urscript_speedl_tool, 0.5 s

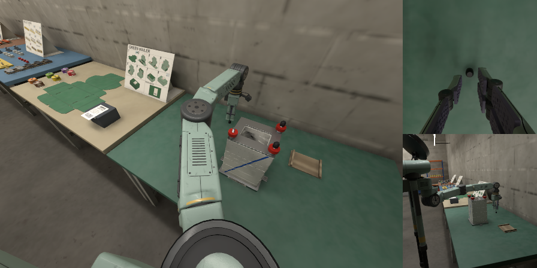R 167 516 655, 0 100 -1, -28 -1 -96, 26. Base. Camera 571, 0 71 70, 100 0 0

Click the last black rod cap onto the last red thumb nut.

speedl(in_tool([0.001, -0.001, 0.007, 0.00, 0.00, 0.00]), a=5)
rq_move(200)
set_base([0.000, 0.000, 0.000])
